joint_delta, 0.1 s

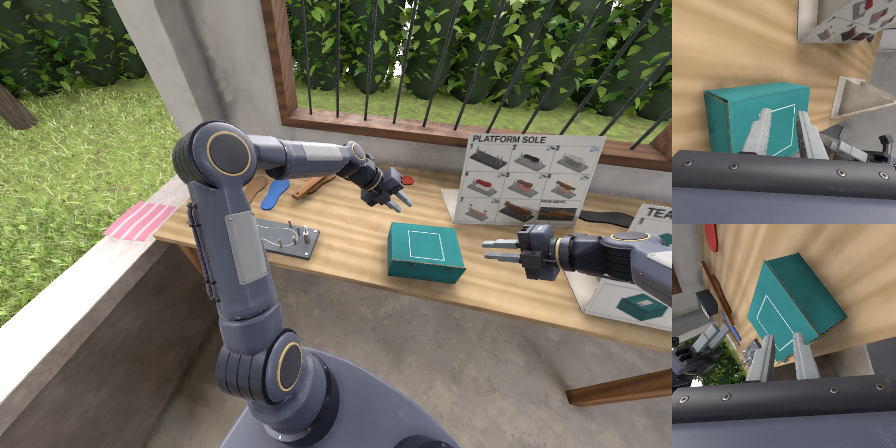R joints 2 29 -3 91 38 57 -3, 535 -111 153, 18 74 -64, -31 -58 -75, 20. L joints 18 28 21 92 20 41 5, 572 130 159, 37 -64 -67, 23 -64 73, 28. Torso joints 404. Base. Head 31 48. Camera 41 40 637, 58 34 -74, 51 -86 0

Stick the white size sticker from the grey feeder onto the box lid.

R448497476500466467587497 L570472509528548462460500
